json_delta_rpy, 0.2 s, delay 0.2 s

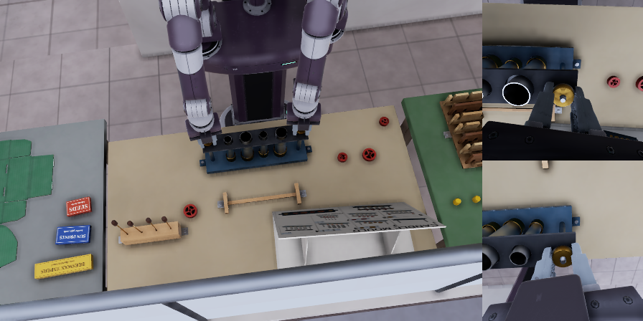R 340 -207 960, -1 0 -100, 13 -99 0, 27. L 340 83 959, 1 0 -100, 16 99 0, 27. Base. Camera 951 -106 2162, -40 0 -91, 11 99 -5

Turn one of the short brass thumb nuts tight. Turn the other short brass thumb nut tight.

{"right": {"position": {"x": 0.0, "y": 0.1, "z": 0.0}, "rotation": {"roll": -0.7, "pitch": -0.1, "yaw": -24.0}, "grip": 0.00}, "left": {"position": {"x": -0.4, "y": -0.8, "z": 0.0}, "rotation": {"roll": -0.2, "pitch": 0.2, "yaw": -23.6}, "grip": 0.00}}
